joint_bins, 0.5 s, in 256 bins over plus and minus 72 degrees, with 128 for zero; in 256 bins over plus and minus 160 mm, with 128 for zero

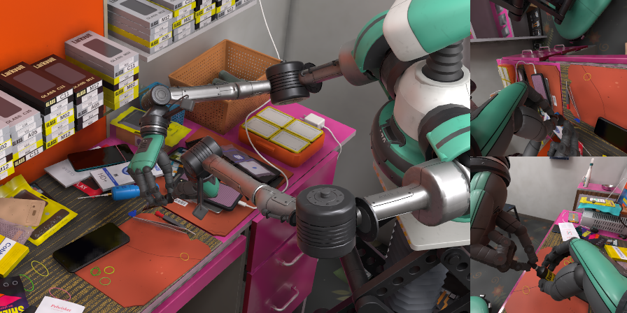R joints 48 32 -37 72 94 -74 -24, 535 -113 144, -37 42 -83, 67 74 8, 19, tips 15 29 125, 23 63 125, 7 64 125, -10 42 57, -22 42 52. L joints 93 21 -102 85 -69 49 50, 506 -91 168, 56 -50 -66, 83 28 49, 0, tips 16 -38 123, 17 -55 125, 6 -45 63, -10 -43 56, -22 -42 51. Torso joints 277. Camera 660 1196 1240, -16 -79 -60, -99 14 8

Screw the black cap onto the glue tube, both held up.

128 128 128 128 128 128 128 11 128 128 128 128 128 128 128 128 128 128 128 128 128 128 128 141 114 117 129 108 143 112 2 128 128 128 128 128 128 128 128 128 128 128 128 128 128 128 128
